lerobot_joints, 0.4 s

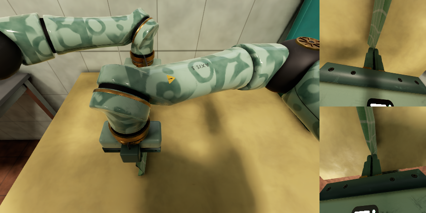R joints 106 3 -89 114 -122 107 76, 341 57 909, 0 4 -100, 2 -100 -4, 2. L joints 113 12 -102 74 -111 103 28, 579 55 909, 0 4 -100, 0 100 4, 2. Torso joints 222. Base. Head 0 48. Camera 197 0 1254, 67 0 -74, 0 -100 0
{"right_j1.pos": 105.9, "right_j2.pos": 3.2, "right_j3.pos": -88.7, "right_j4.pos": 114.2, "right_j5.pos": -122.1, "right_j6.pos": 107.1, "right_j7.pos": 75.7, "right_grip.pos": 2, "left_j1.pos": 113.0, "left_j2.pos": 12.5, "left_j3.pos": -102.1, "left_j4.pos": 74.2, "left_j5.pos": -111.2, "left_j6.pos": 102.5, "left_j7.pos": 28.3, "left_grip.pos": 2, "t1.pos": 222.4, "forward.pos": 0.0, "left.pos": 0.0, "turn_left.pos": 0.0, "pan.pos": 0.0, "tilt.pos": 48.0}

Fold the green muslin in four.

{"right_j1.pos": 103.3, "right_j2.pos": 8.8, "right_j3.pos": -89.9, "right_j4.pos": 119.7, "right_j5.pos": -124.4, "right_j6.pos": 104.6, "right_j7.pos": 77.1, "right_grip.pos": 2, "left_j1.pos": 111.3, "left_j2.pos": 7.2, "left_j3.pos": -103.1, "left_j4.pos": 69.5, "left_j5.pos": -111.9, "left_j6.pos": 102.3, "left_j7.pos": 29.1, "left_grip.pos": 1, "t1.pos": 222.4, "forward.pos": 0.0, "left.pos": 0.1, "turn_left.pos": 0.0, "pan.pos": 0.1, "tilt.pos": 48.0}
